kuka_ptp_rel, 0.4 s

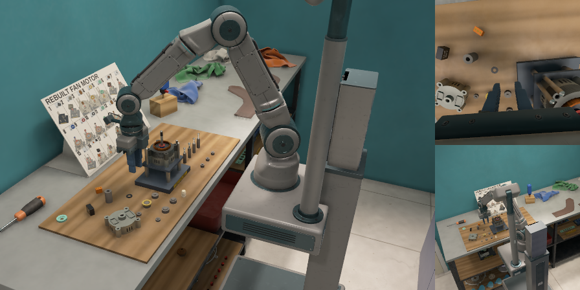R joints -23 22 4 111 -2 48 29, 467 203 106, -1 0 -100, -3 -100 0, 26. Torso joints 452. Base. Camera -165 1176 827, 30 -82 -49, -93 -36 2

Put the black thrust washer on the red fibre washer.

PTP_REL {A1 -2.45, A2 7.91, A3 -0.15, A4 -1.74, A5 -0.79, A6 -6.16, A7 2.83}
